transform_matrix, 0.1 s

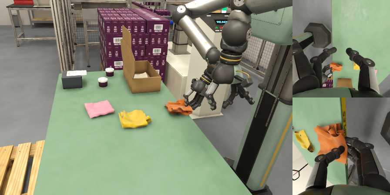R 405 -56 27, 54 2 -84, -84 0 -54, 0, tips 0 0 140, 23 14 146, 0 13 151, -23 14 147. L 474 296 240, -1 1 -100, 100 1 -1, 24, tips 0 22 145, 23 -103 129, 0 -20 147, -23 -102 129. Base. Camera 874 817 587, -24 -84 -48, -97 25 4
right matrix: 0.005 -0.841 0.541 0.405 -1.000 0.004 0.016 -0.056 -0.016 -0.541 -0.841 0.027; gripper: 0.000; thumb: 0.000 0.000 0.140; index: 0.023 0.014 0.146; middle: 0.000 0.013 0.151; ring: -0.023 0.014 0.147
left matrix: -0.012 1.000 -0.007 0.474 1.000 0.012 0.007 0.296 0.008 -0.007 -1.000 0.240; gripper: 0.024; thumb: 0.000 0.022 0.145; index: 0.023 -0.103 0.129; middle: 0.000 -0.020 0.147; ring: -0.023 -0.102 0.129
base: 0.000 0.000 0.000

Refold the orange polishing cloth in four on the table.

right matrix: 0.005 -0.819 0.574 0.400 -1.000 0.008 0.021 -0.056 -0.022 -0.574 -0.819 0.022; thumb: 0.000 0.014 0.131; index: 0.023 0.015 0.147; middle: 0.000 -0.015 0.138; ring: -0.023 0.015 0.147
left matrix: -0.012 1.000 -0.007 0.474 1.000 0.012 0.008 0.296 0.009 -0.007 -1.000 0.240; ring: -0.023 -0.103 0.129
